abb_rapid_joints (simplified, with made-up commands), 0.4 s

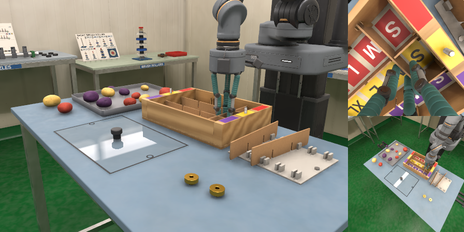R joints -50 61 31 138 -2 13 -19, 415 74 44, 0 1 -100, -6 100 1, 22. Torso joints 796. Base. Camera 1079 649 336, -60 -74 -32, -77 63 0
MoveAbsJ [-50.2,60.9,31.1,137.6,-1.6,13.0,-18.8], v10, fine, tool0;
g_MoveTo 21.8;
Set_torso [795.9];
Set_base [0.0,0.0,0.0];

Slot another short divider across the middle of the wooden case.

MoveAbsJ [-49.5,57.2,20.1,136.6,-6.1,26.8,-18.0], v150, fine, tool0;
Set_base [0.0,-0.2,0.0];
